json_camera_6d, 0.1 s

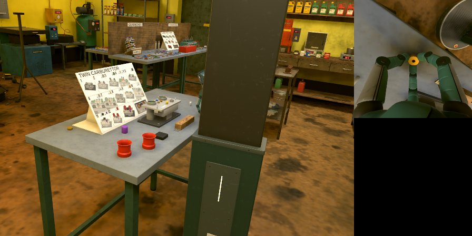R 165 -30 1637, -7 93 35, -43 29 -85, 20, tips 0 -18 152, 17 10 152, -15 9 152. Base. Camera 545, 7 -94 -35
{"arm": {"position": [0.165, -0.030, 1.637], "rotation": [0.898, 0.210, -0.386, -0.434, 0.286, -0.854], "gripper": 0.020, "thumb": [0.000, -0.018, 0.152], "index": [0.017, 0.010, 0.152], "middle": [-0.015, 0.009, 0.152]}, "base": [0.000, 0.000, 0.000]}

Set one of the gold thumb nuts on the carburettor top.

{"arm": {"position": [0.165, -0.035, 1.635], "rotation": [0.899, 0.210, -0.386, -0.434, 0.286, -0.855], "gripper": 0.005, "thumb": [0.000, -0.009, 0.149], "index": [0.009, 0.005, 0.148], "middle": [-0.005, 0.003, 0.147]}, "base": [0.000, 0.000, 0.000]}
